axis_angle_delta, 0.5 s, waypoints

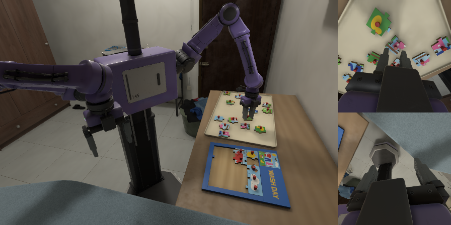R 381 -248 295, 0 0 -100, 0 -100 0, 94. L 320 496 77, 1 -1 -100, -29 -96 1, 30. Base. Camera 858 -318 649, -75 43 -50, 53 84 -7

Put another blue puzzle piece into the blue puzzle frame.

right position: 0.0 0.0 0.0; rotation: -0.93 -0.22 0.30 0.1
left position: -11.6 17.6 0.0; rotation: 0.01 0.01 1.00 32.0
base: 0.0 0.0 0.0
